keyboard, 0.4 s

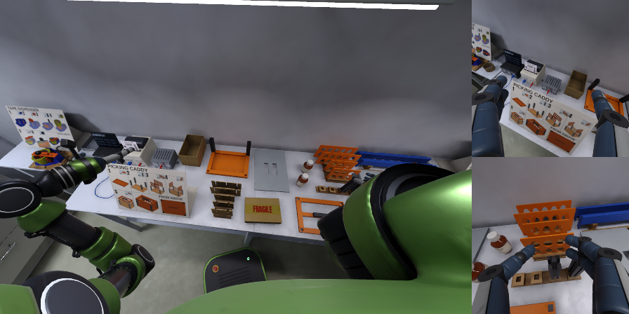R 645 715 394, 15 52 84, 99 -3 -16, 46, tips 0 -32 145, 12 31 147, -12 31 147. L -443 433 323, -21 54 82, 97 0 24, 126, tips 0 75 145, 12 -74 147, -12 -74 147. Base. Camera 922, 0 81 58, 100 0 0

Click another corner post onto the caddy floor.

R> d1 f9
